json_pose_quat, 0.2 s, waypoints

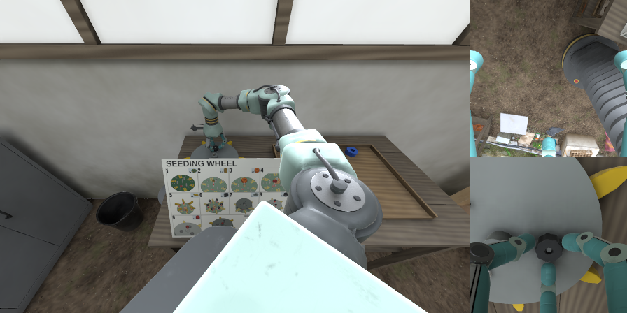R 546 -460 892, 0 0 -100, 17 -98 0, 34, tips 0 -25 147, 22 13 147, -22 12 147. L 496 189 1209, 0 0 -100, 0 -100 0, 142, tips 0 82 147, 71 -41 147, -71 -41 147. Base. Head -50 46. Camera 79 -63 1445, 44 -53 -72, -77 -64 0
{"right": {"position": [0.546, -0.460, 0.892], "rotation": [0.000, 0.996, 0.087, -0.001], "gripper": 0.034, "thumb": [0.000, -0.025, 0.147], "index": [0.022, 0.013, 0.147], "middle": [-0.022, 0.012, 0.147]}, "left": {"position": [0.496, 0.189, 1.209], "rotation": [0.000, -1.000, 0.000, 0.001], "gripper": 0.142, "thumb": [0.000, 0.082, 0.147], "index": [0.071, -0.041, 0.147], "middle": [-0.071, -0.041, 0.147]}, "base": [0.000, 0.000, 0.000], "head": [-0.873, 0.802]}

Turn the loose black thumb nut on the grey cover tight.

{"right": {"position": [0.545, -0.460, 0.889], "rotation": [0.000, 0.903, 0.431, -0.001], "gripper": 0.023, "thumb": [0.000, -0.019, 0.147], "index": [0.017, 0.010, 0.147], "middle": [-0.017, 0.009, 0.147]}}
